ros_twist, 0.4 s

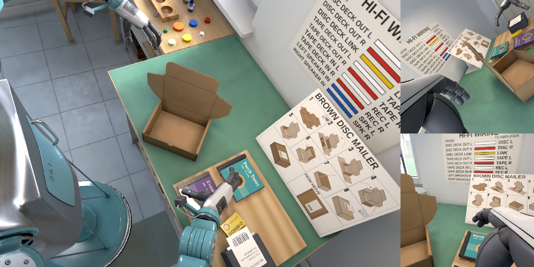R 489 -196 959, 9 67 -74, 100 -6 8, 96, tips 15 -29 113, 21 122 113, 4 123 114. L 503 318 1002, 13 -12 -98, -70 69 -18, 80, tips 15 1 125, 21 -94 126, 4 -94 126. Base. Camera 287 -311 1660, 32 33 -89, 87 -46 14

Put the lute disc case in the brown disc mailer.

right_twist: {linear: {x: 0.000, y: 0.000, z: -0.092}, angular: {x: 0.00, y: 0.02, z: 0.00}}
right_gripper: {position: 0.096}
right_thumb: {thumb_x: 0.000, thumb_y: 0.000, thumb_z: 0.000}
right_index: {index_x: 0.000, index_y: 0.000, index_z: 0.000}
right_middle: {middle_x: 0.000, middle_y: 0.000, middle_z: 0.000}
left_twist: {linear: {x: 0.000, y: -0.001, z: -0.093}, angular: {x: -0.01, y: 0.02, z: 0.00}}
left_gripper: {position: 0.080}
left_thumb: {thumb_x: 0.000, thumb_y: 0.000, thumb_z: 0.000}
left_index: {index_x: 0.000, index_y: 0.000, index_z: 0.000}
left_middle: {middle_x: 0.000, middle_y: 0.000, middle_z: 0.000}
cmd_vel: {linear: {x: 0.000, y: 0.000}, angular: {z: 0.000}}
